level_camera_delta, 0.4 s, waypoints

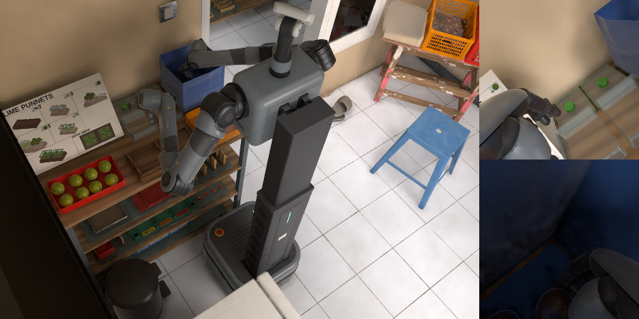R -127 1679 1583, 20 92 -33, -71 37 60, 41, tips 16 18 123, 26 76 125, 6 75 124, -14 42 57. L -286 1537 1284, 1 100 1, 59 0 -81, 96, tips 17 13 122, 29 -106 123, 6 -107 125, -18 -107 121. Base. Camera 1726, 6 82 57, 100 -7 0

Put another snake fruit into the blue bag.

R500501500501500500505t500497500i500503500m500503500r500499501 L500500500t500500500i500500500m500500500r500500500 B500500500
